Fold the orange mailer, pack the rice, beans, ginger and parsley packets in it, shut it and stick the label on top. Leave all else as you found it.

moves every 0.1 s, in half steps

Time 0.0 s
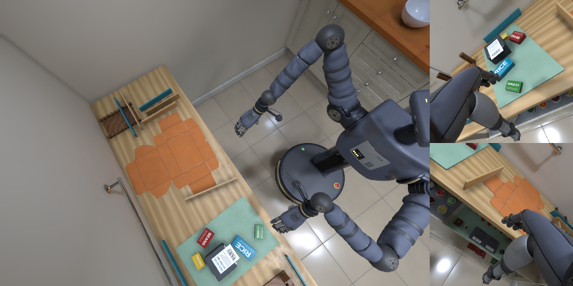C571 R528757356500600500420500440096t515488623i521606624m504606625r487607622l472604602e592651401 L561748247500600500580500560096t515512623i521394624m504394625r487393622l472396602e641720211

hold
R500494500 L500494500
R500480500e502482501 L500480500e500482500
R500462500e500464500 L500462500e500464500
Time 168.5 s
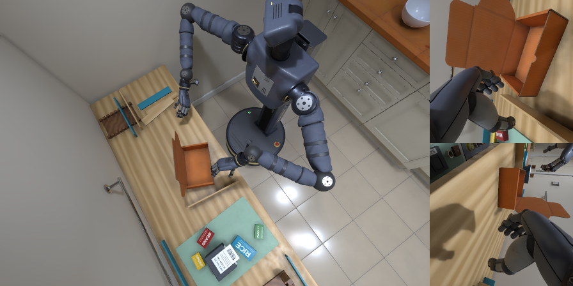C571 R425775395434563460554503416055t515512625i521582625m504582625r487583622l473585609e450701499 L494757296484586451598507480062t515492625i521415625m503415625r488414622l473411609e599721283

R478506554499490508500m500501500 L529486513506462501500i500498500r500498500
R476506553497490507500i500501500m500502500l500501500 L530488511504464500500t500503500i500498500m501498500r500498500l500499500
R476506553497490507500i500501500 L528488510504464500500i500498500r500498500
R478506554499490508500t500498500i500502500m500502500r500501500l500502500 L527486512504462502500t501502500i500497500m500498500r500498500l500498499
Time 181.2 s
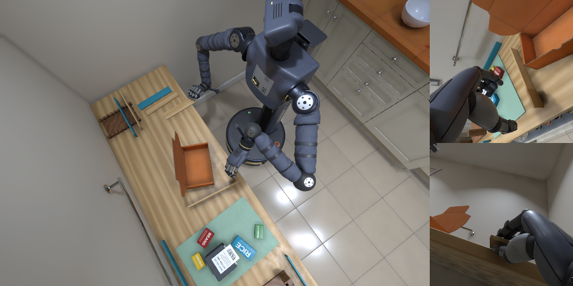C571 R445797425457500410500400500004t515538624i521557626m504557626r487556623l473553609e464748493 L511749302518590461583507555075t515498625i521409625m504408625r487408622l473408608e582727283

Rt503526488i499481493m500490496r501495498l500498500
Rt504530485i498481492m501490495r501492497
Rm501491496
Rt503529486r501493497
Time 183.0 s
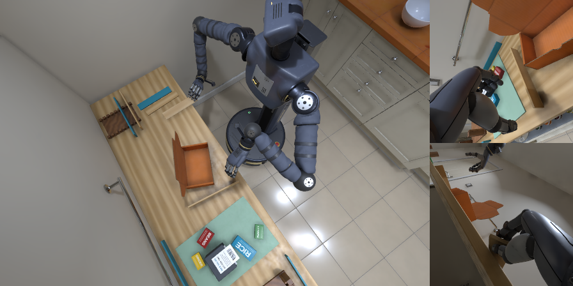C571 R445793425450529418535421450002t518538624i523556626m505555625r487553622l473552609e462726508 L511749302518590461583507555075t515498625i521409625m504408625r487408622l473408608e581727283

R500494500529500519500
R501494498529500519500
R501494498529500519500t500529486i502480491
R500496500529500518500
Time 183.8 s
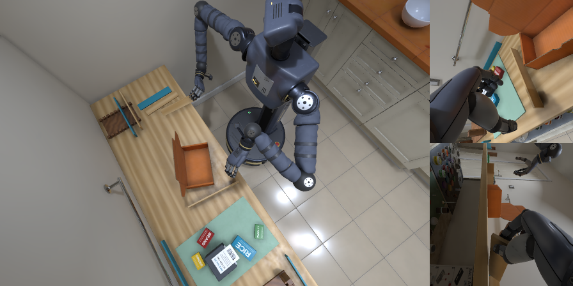C571 R445792425438545436553463424001t516539624i517556626m504554625r488551621l473552609e466710516 L511749302518590461583507555075t515498625i521409625m504408625r487408622l473408608e581727283

R497496497529500519500
R497496497529500519500t499528486i500480491
R495496496529500519500i494486494m500495497r501494497
R486496492524500515500
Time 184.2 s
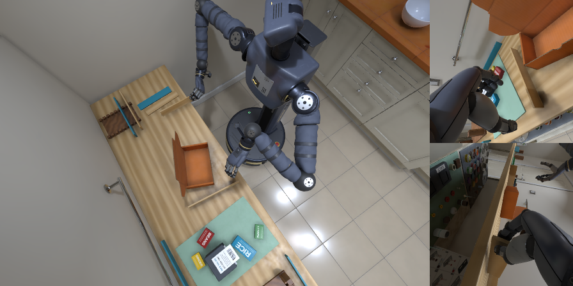C571 R443791425431549446556489418002t512538624i518556626m504555625r487553622l473552609e468705518 L511749302518590461583507555075t515498625i521409625m504408625r487408622l473408608e581727283

R474496484518500513500t503529486i502480491m500494497
R457498474
R445498466503500503500
R439500464t503528487i503478490r501496498
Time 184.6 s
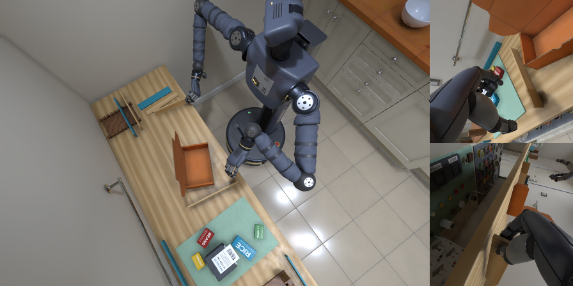C571 R435791420428549450557500418002t513539624i516557626m504555625r487552621l473552609e466707516 L511749302518590461583507555075t515498625i521409625m504408625r487408622l473408608e581727283

R438500463
R438500463t503528487i501479491m501494498
R439500466i497484493
R448500470i495486494
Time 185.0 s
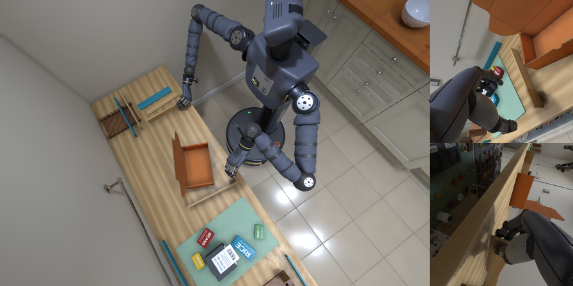C571 R421791412428549450557500418002t515538624i525555626m504555625r488554622l473552609e461713511 L511749302518590461583507555075t515498625i521409625m504408625r487408622l473408608e581727283

R462502476
R482502487i497484493
R495500498i499481492
hold
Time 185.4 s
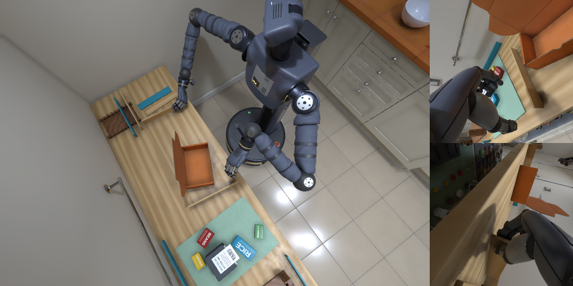C571 R416791408428549450557500418002t515538624i524556626m504555626r488553622l473552609e458715508 L511749302518590461583507555075t515498625i521409625m504408625r487408622l473408608e581727283

Ri496483493
Rt502530486i491488495m500495497r501493497
R500504500499500502500
R500506500t504530486i495484493
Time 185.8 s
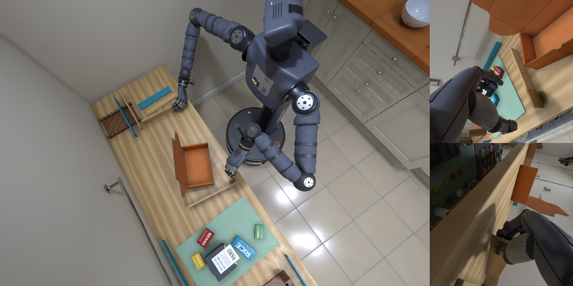C571 R416792409428548450557500418002t514539624i521557626m504555625r488553622l473552609e458715508 L511749302518590461583507555075t515498625i521409625m504408625r487408622l473408608e581727283

R502506501499500502500i498480491
R502504501t503521491i500484494m500496498r500496498
Rt500507497i501494498m500499499r500499500
Rt499499500i502501500m500501500r500502501l500501500
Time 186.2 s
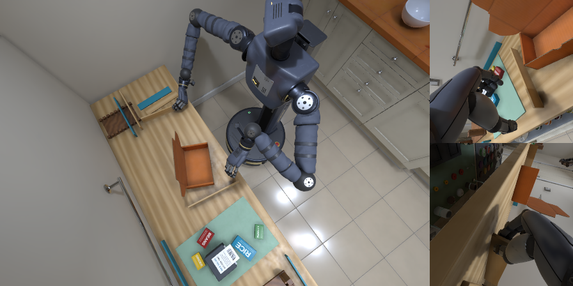C571 R416793409427547450557500418003t515538624i520557626m504555625r487552621l473552609e458716508 L511749302518590461583507555075t515498625i521409625m504408625r487408622l473408608e581727283

Rt499498500i500502500m500503500r500503500l500503500
Rt499497500i500503500m500504500r500504500l500504500
Rt499496500i500504500m500504500r500505500l500505500
Rt500491500i500509499m500509500r500511500l499513500
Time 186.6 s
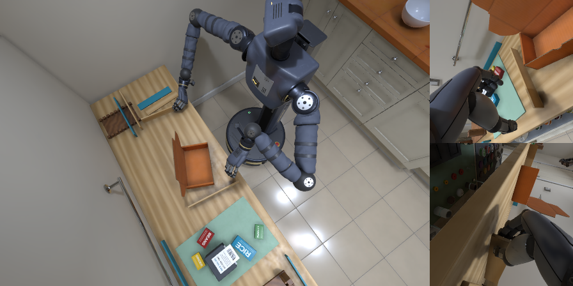C571 R416793409427547450557500418010t514535624i520561626m504559625r488556621l473556609e458716508 L511749302518590461583507555075t515498625i521409625m504408625r487408622l473408608e581727283

Ri501507499m500507500r500508500l500513500
Rt501495500i501504499r500507500l500509500
Ri501500500l500504500
R502498501t500497500i500502500m500503500r500505500l500504500
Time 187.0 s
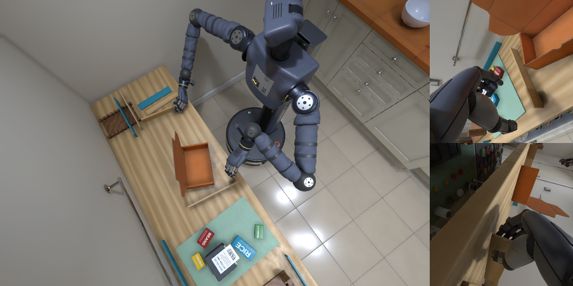C571 R416793409427547450557500418024t515528624i521567625m504566625r488565621l472568609e458716508 L511749302518590461583507555075t515498625i521409625m504408625r487408622l473408608e581727283

R510494507
R522490514t500496500i500503500m500504500r500504500l500504500
R532486526t500495500i500505500m500505500r500505500l500505500
R538482532i500504500
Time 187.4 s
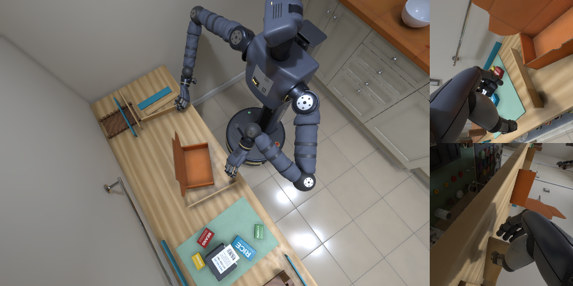C571 R420791412427547450557500418032t515523624i521571626m504571625r488571621l472574610e461713511 L511749302518590461583507555075t515498625i521409625m504408625r487408622l473408608e581727283

R528482539t500493500i500506500m500506500r500506500l500506500
R516484542498498499500t500496500i500503500m500503500r500503500l500503500
R501490547497498497500t501494500i500505500m500505500r500505500l500505500
R489492548497498497500
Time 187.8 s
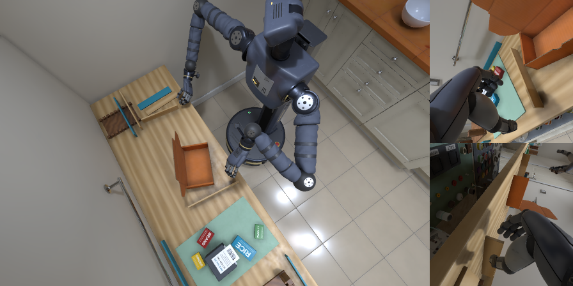C571 R424787421428548449557499418044t515517624i521576626m504576625r487577621l472579610e466706516 L511749302518590461583507555075t515498625i521409625m504408625r487408622l473408608e581727283

R484494550498498495500t500495500i500505500m500505500r500505500l500505500
R484494550496498494500
R486494551495498496500t500495500i500505500m500505500r500505500l500504500
R486494551497498497500t500497500i500503500r500503500
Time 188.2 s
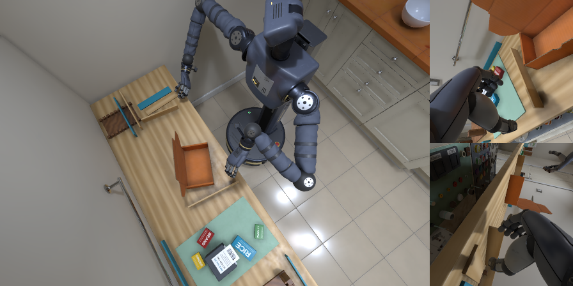C571 R421786432431549447558495419055t515512624i521582626m503582625r487582621l472585610e469702519 L511749302518590461583507555075t515498625i521409625m504408625r487408622l473408608e581727283

R484494550498498495500t500495500i500504500m501505500r500505500l501502500
R486494546r500503500l500503500
R492496527499498497500m500502500
R498498510
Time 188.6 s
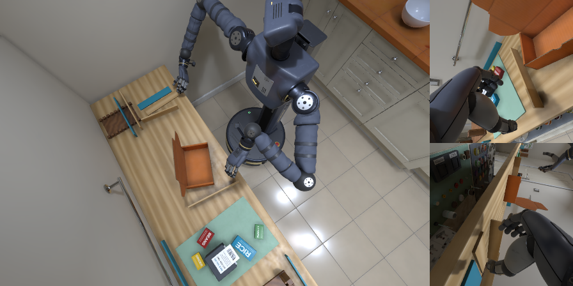C571 R418785441433550445560492420063t515507624i521586626m504586625r487587621l472589609e471699520 L511749302518590461583507555075t515498625i521409625m504408625r487408622l473408608e581727283

hold
hold
R485526489
R473550481t500501500m500499500l500499500
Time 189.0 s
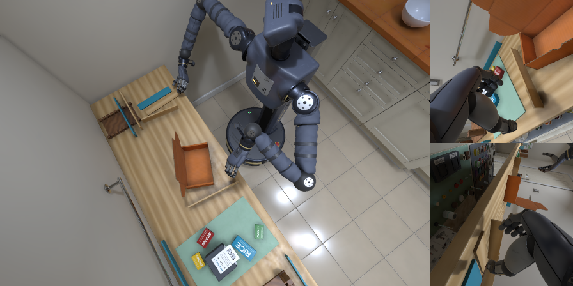C571 R418785441433550445560492420064t515507624i521586626m504586625r487587621l472589609e469701519 L511749302518590461583507555075t515498625i521409625m504408625r487408622l473408608e581727283

R477550483
R486534492t500503500i500498500m500497500r500497500l500498500
R495518498t500506500m500499500l500498500
R500508500t500502500m500498500r500498500
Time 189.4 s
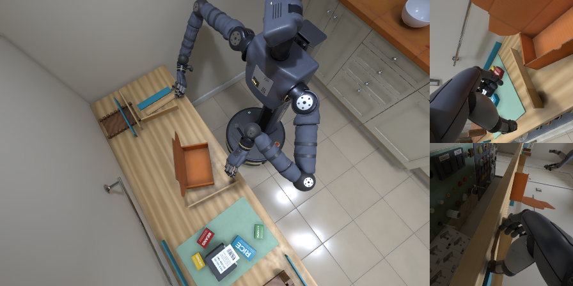C571 R414795438433550445560492420060t514510624i521585626m504584625r487584621l472586609e465708516 L511749302518590461583507555075t515498625i521409625m504408625r487408622l473408608e581727283

Rt502504500i500498500
Rt502508500i500496500m500497500
Rt502509500i500495500r500495500l500495500
Rt502508500i500494500m500497500r500494500l500494500
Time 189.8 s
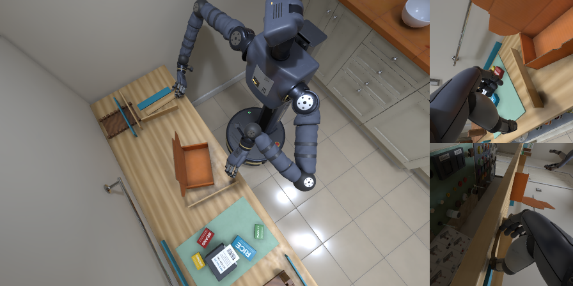C571 R414795438433550445560492420051t513516624i520583626m504582625r487583622l473584610e465708516 L511749302518590461583507555075t515498625i521409625m504408625r487408622l473408608e581727283

Rt502507500i501494500m500497500r500493500l500494500
Rt502506500i501494500m500496500r500495500l500496500
Rt502506499i501494499r500496500l500496500
Ri501493499m500497499r500497500
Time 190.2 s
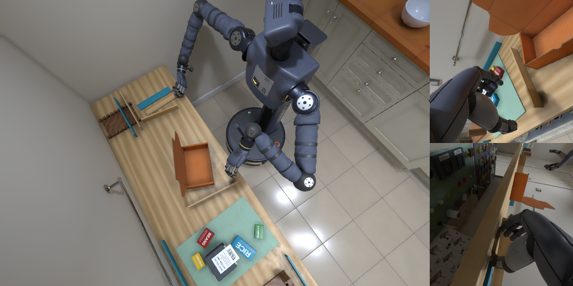C571 R414795438433550445560492420044t514520624i520581625m504578625r487575622l473577609e465708516 L511749302518590461583507555075t515498625i521409625m504408625r487408622l473408608e581727283

Rt501506499i501492499r500497500l500497500
R501504503m500498500
R511502505
R524502511
R539500511502502501500
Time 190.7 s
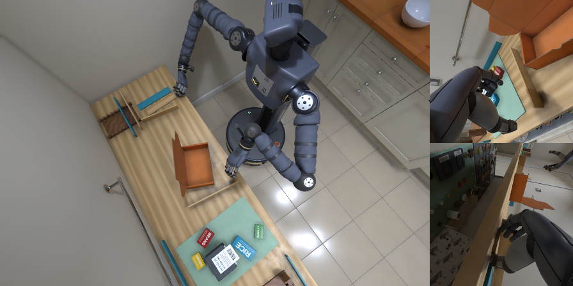C571 R416795439433550445560491420043t514520624i520580625m504575625r487572622l473574610e466707516 L511749302518590461583507555075t515498625i521409625m504408625r487408622l473408608e581727283

R549500509t502507499i500492500m500499500r500499500l500499500
R557500506500502500500
R559502505500504500500
R557502504
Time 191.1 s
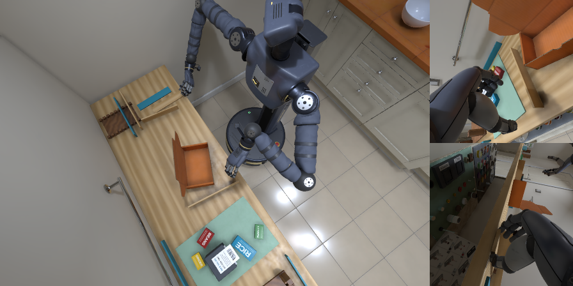C571 R427795440432549447558492419042t514519624i520580626m504574625r488572622l473574610e468703519 L511749302518590461583507555075t515498625i521409625m504408625r487408622l473408608e581727283

R555500505500502500500
R546500505500502500500
R532502508
R515502505
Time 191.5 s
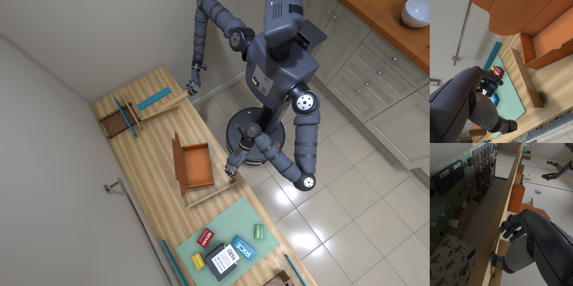C571 R437795442431549448556492418042t514519624i520580626m504574625r488572621l473574610e470701520 L511749302518590461583507555075t515498625i521409625m504408625r487408622l473408608e581727283

hold
hold
Rt501506499i500495499
Rt500502500i500498500
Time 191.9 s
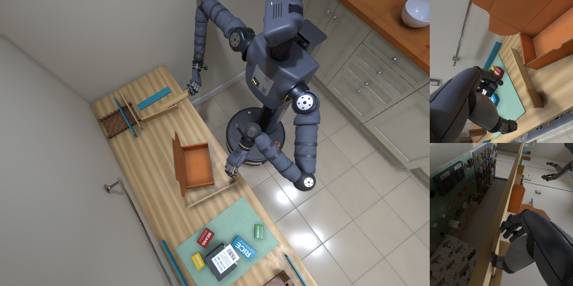C571 R437795442431550448556492418043t514519624i521580625m504574625r488572621l473574610e470701520 L511749302518590461583507555075t515498625i521409625m504408625r487408622l473408608e581727283

Rt500499500i500501500m500501500r500501500l500501500
Rt500498500i500502500m500503500r500503500l500503500
Rt500497500i500503500m500504500r500504500l500504500
Rt500496500i500504500m500505500r500505500l500505500
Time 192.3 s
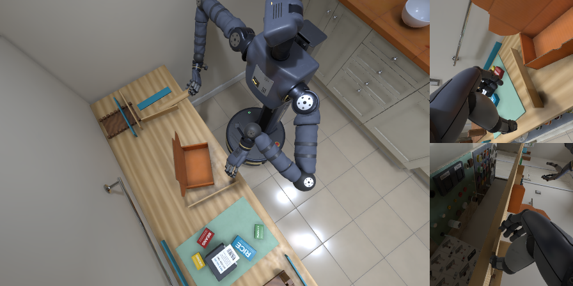C571 R437795442431550448556492418047t514517624i521582626m504577625r487574622l473576610e470701520 L511749302518590461583507555075t515498625i521409625m504408625r487408622l473408608e581727283

Rt501491500i500506500m500508500r500512500l500511500
Ri500502500r500510500l500510500
hold
hold
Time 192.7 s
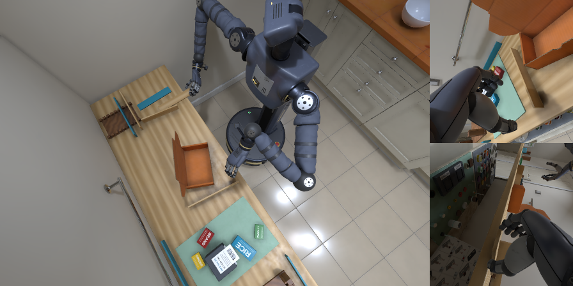C571 R437795442431550448556492418061t515509624i521586626m504585625r487585622l472588610e470701520 L511749302518590461583507555075t515498625i521409625m504408625r487408622l473408608e581727283

R500500500499500497500
R499500497489500491500
R495502496476500485500
R495504498471500481500
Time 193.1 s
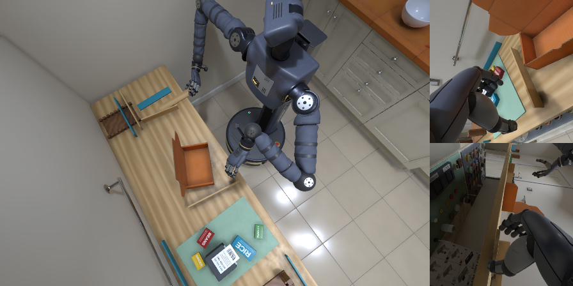C571 R437795441435549442555478420062t515508624i521586626m504585625r487585622l472588610e469703519 L511749302518590461583507555075t515498625i521409625m504408625r487408622l473408608e581727283

R495504498470500480500
R495502496470500480500
R495502496471500481500t500502500i500498499m500499500r500499500l500498500
R497502497471500481500t501506500i500499500
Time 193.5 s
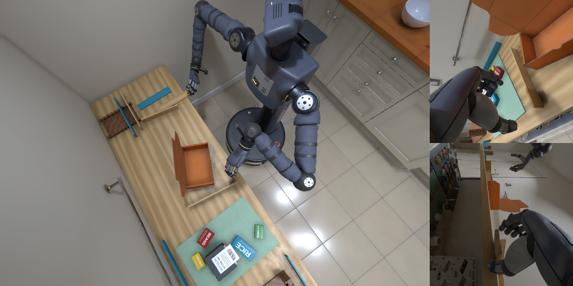C571 R436795440442545432551455426061t515509624i521585625m504585625r487585622l473587610e466710516 L511749302518590461583507555075t515498625i521409625m504408625r487408622l473408608e581727283

R498502499470502480500t500503500i500498500m500497500r500497500
R497504501470502480500t500505500i500497500m500499500l500499500
R497504501471500481500t500510500i500493500m500497500r500497500l500497500
R498502499471500481500t500502500i500499500m500499500r500498500
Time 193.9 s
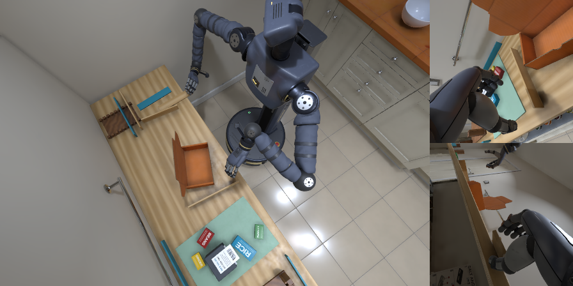C571 R436796440449536422541430441048t515518624i521580625m504582625r488582622l473583610e464719513 L511749302518590461583507555075t515498625i521409625m504408625r487408622l473408608e581727283

R500502500471500481500t501508499i500496500m500496500r500497500l500497499
R500504500471500481500t500497500i500499500
R500504500471502481500t500499500i500496500m500497500r500496500l500498500
R500504500471502481500t500501500i500499500m500499500l500497500
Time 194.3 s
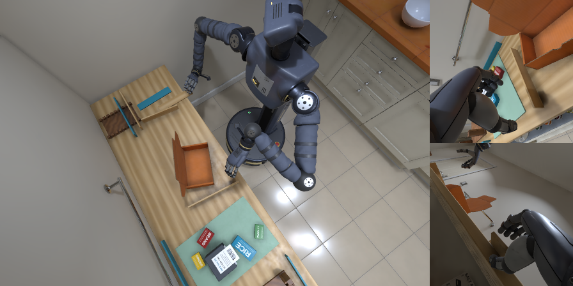C571 R436796439453527416530416456045t515518624i520578625m504579625r488579622l473581609e464729509 L511749302518590461583507555075t515498625i521409625m504408625r487408622l473408608e581727283

R500504500469500482500t500509499i500496500m500499500r500495500l500495500
R500504500470500480500t500502500m500495500e500544471
R500504500471500481500t500502501i501495500r500495500l500495500
R499504497471500481500m500495500
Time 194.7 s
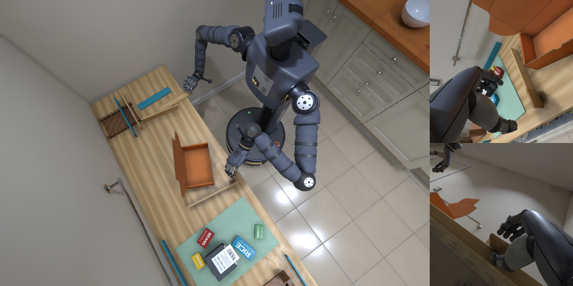C571 R436796439457513411515403479036t515522624i521573625m504574625r488573622l473575609e464738503 L511749302518590461583507555075t515498625i521409625m504408625r487408622l473408608e582727283

R501506498471502481500t500503500i500495500m500496500r500495500l500495500
R501504498471502481500t500503500m500496500
R501504498473500481500t500503499i500498500m500499500e519540487
R501504498483500488500t501512497i500495498m500498499
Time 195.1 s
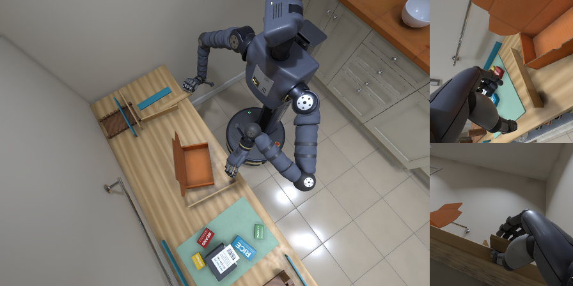C571 R436797439457501410501400499028t515526624i521569625m504570625r488569622l473571609e467747499 L511749302518590461583507555075t515498625i521409625m504408625r487408622l473408608e582727283

Rt500502500i500498500m500499500
Rt500507499i500495500m500498500
Rt499494502i500502501m500499501
Rt499499501i500498500m500497500r500496500l500496500
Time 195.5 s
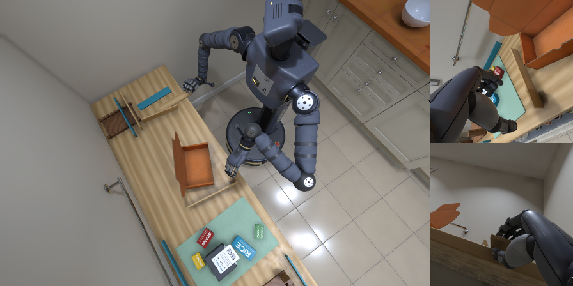C571 R436797439457500410500400500023t515529624i521566625m504568625r488569622l473571609e468748499 L511749302518590461583507555075t515498625i521409625m504408625r487408622l473408608e581727283

Rt500501501i500496500m500496500r500495500l500495500
Rt500504500m500495500r500495500l500495500
Rt500504500i500496500m500496500r500495500l500495500
Rt500504500i500496500m500495500r500495500l500496500
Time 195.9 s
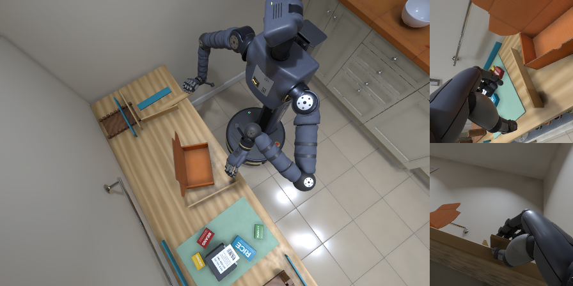C571 R436797439457501410500400499014t515532624i521561625m504563625r488562622l473564609e468748499 L511749302518590461583507555075t515498625i521409625m504408625r487408622l473408608e581727283

Rt500504500i500496500m500495500r500495500l500495500
Rt500504500i500495500m500495500r500495500l500496500
Rt500504500i500501500m500495500r500495500l500495500
R500500500t500504500i500501500m500495500r500499500l500495500
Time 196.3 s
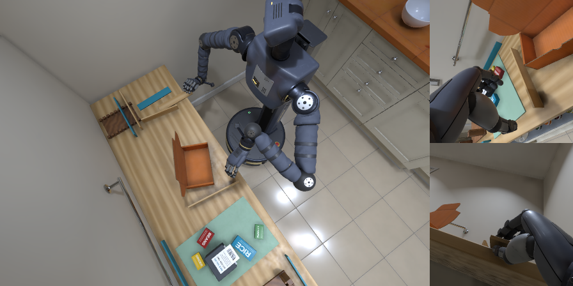C571 R436797439457500410500400499006t515537625i521559626m504558626r487557622l473558609e468748499 L511749302518590461583507555075t515498625i521409625m504408625r487408622l473408608e581727283

Rt500501500i500499500m500499500r500499499l500495500
Rt501511496i500492498m500497498r500497499
Rt502522490i499486495m500494496r501496498
Rt503529486i499483493m501491495r501495498
Rt503527487r501494498
Rt503527487m501491496r500495498
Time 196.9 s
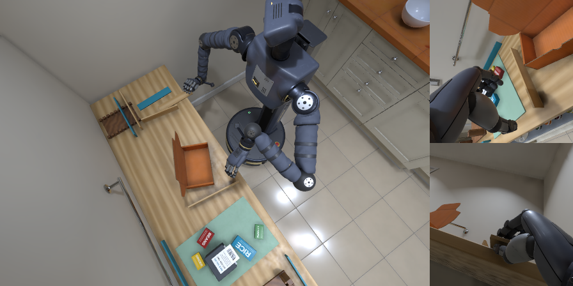C571 R436797439457500410500400499002t516540624i522557625m505557625r488557622l473554609e468748499 L511749302518590461583507555075t515498625i521409625m504408625r487408622l473408608e581727283

R500500500498500499500m500491496
hold
R500500500502500501500
R500494500513500510500e501484518
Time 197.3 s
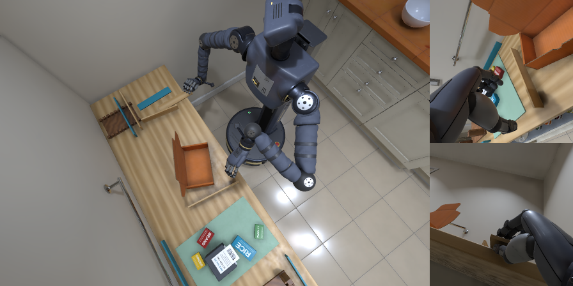C571 R436797439457500410500400499002t516540624i522557625m504557625r487557622l473554609e468748499 L511749302518590461583507555075t515498625i521409625m504408625r487408622l473408608e581727283

R500488500523500517500
R502486501528500521500
R502488501530500522500
R500490500532500521500
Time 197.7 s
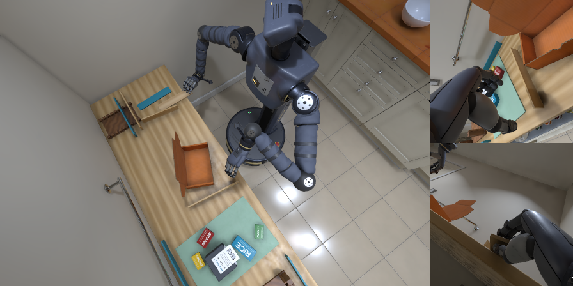C571 R436795439456513411517404477002t516539624i522557625m504556625r487555621l473554609e467740505 L511749302518590461583507555075t515498625i521409625m504408625r487408622l473408608e581727283

R500492500532500521500
R500492500530500520500
R500492500530500520500i498483493r501497499
R500492500530500522500
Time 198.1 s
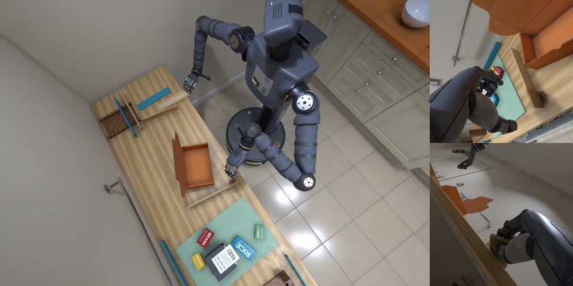C571 R436794439452526416532416456002t516540624i523557626m504556625r488555621l473554609e465729510 L511749302518590461583507555075t515498625i521409625m504408625r487408622l473408608e581727283

R500492500530500522500
R500492500530500520500
R502492501530500520500
R502494501530500520500
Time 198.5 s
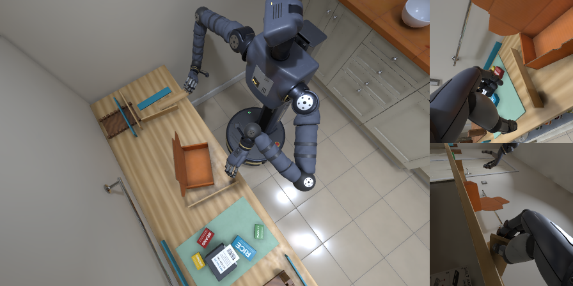C571 R436793439447535423542432440002t517540624i523557626m504556625r488556621l473554609e466718514 L511749302518590461583507555075t515498625i521409625m504408625r487408622l473408608e581727283

R501496498530500520500
R501494498530500520500
R500494500530500520500t501527487i497482492
R500494500530500520500
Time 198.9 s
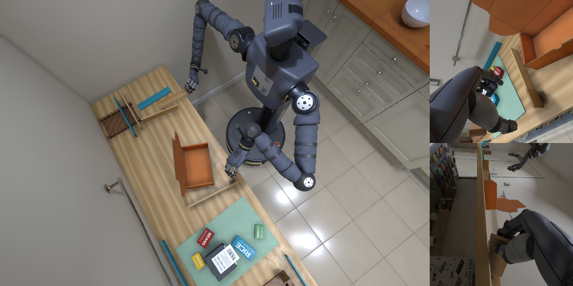C571 R436792439440544433552458425002t517540624i522557626m504556625r488555621l473554609e467709517 L511749302518590461583507555075t515498625i521409625m504408625r487408622l473408608e581727283

R499496497530500520500
R497496497530500520500
R495494496530500520500
R493494492529502519500
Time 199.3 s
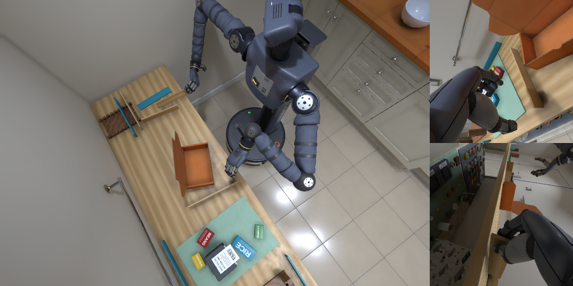C571 R434791439432549445556485419002t516540624i521557626m504556625r488555621l473554609e469701519 L511749302518590461583507555075t515498625i521409625m504408625r487408622l473408608e581727283

R488496488527502519500
R474498480518500513500
R459498470510500507500
R447498461505500504500
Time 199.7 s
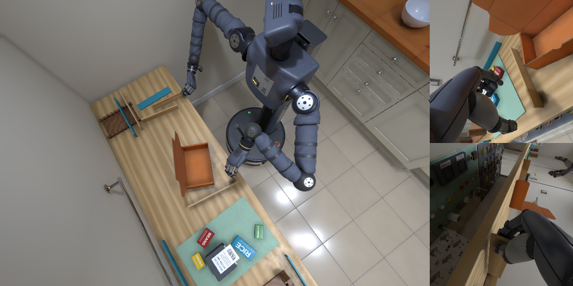C571 R428791434428549451556500417002t516540624i521557626m504556625r488555621l473554609e469701519 L511749302518590461583507555075t515498625i521409625m504408625r487408622l473408608e581727283

R445500457
R450502464
R461502474
R478500486
